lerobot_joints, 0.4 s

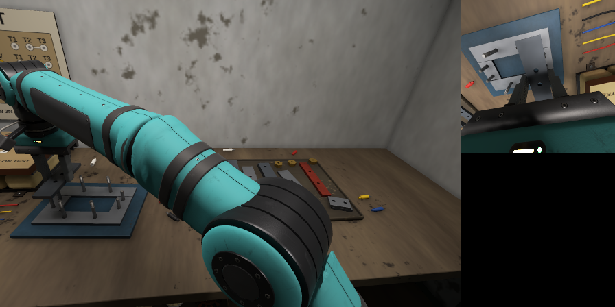R joints -63 39 48 -1 93 53, 492 855 103, 1 0 -100, -18 98 0, 40. Camera 53 405 465, 87 6 -48, 11 -99 7
{"j1.pos": -63.3, "j2.pos": 38.8, "j3.pos": 47.7, "j4.pos": -0.5, "j5.pos": 93.1, "j6.pos": 52.8, "grip.pos": 36}

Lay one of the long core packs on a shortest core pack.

{"j1.pos": -64.4, "j2.pos": 40.1, "j3.pos": 48.1, "j4.pos": -0.5, "j5.pos": 91.4, "j6.pos": 54.4, "grip.pos": 27}
